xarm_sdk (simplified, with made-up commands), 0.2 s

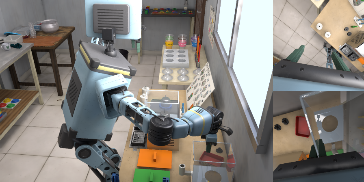R 428 -513 174, 0 1 -100, -47 -88 -1, 4. L 387 393 402, 0 0 -100, 0 -100 0, 92. Base. Camera -242 -1356 1109, 29 82 -50, 94 -35 -3
right.set_servo_cartesian([428.4, -512.6, 174.0, -179.4, 0.5, -28.2])
right.set_gripper_position(30)
left.set_servo_cartesian([387.0, 392.9, 402.0, -179.7, 0.0, 0.1])
left.set_gripper_position(709)
base.move(0.0, 0.0, 0.0)

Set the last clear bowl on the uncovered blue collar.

right.set_servo_cartesian([428.4, -495.4, 226.7, -179.8, 0.3, -28.0])
right.set_gripper_position(0)
left.set_servo_cartesian([387.0, 393.5, 401.6, -179.8, 0.0, 0.1])
base.move(0.1, -0.2, 0.0)
